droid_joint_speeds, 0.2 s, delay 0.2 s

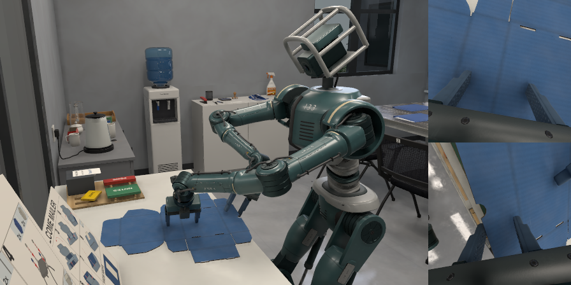R joints 79 19 -115 123 38 -84 26, 359 -39 15, 48 0 -88, 88 -1 48, 45. L joints 71 17 -88 61 101 -58 -55, 555 1 18, 0 -51 -86, -100 1 0, 90. Torso joints 404. Base. Camera 696 1235 635, -20 -94 -26, -98 21 -2

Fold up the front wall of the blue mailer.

[0.16, 0.14, 0.34, -0.27, 0.97, 0.21, -0.66, 0.59, 0.00, 0.00, 0.00, 0.00, 0.00, 0.00, 0.00, 0.18, 0.000, 0.000, 0.000, 0.00]
